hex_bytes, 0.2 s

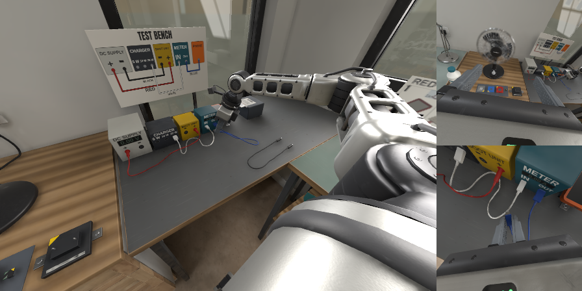R 1 349 503, -32 94 11, 34 0 94, 12. L -393 -14 -182, -37 29 88, 92 -2 39, 110. Base. Head -39 41. Camera 423, 0 66 75, 100 0 0

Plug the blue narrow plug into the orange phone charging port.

737A187B1714805AAEFFF800800800800800800000800800800800800
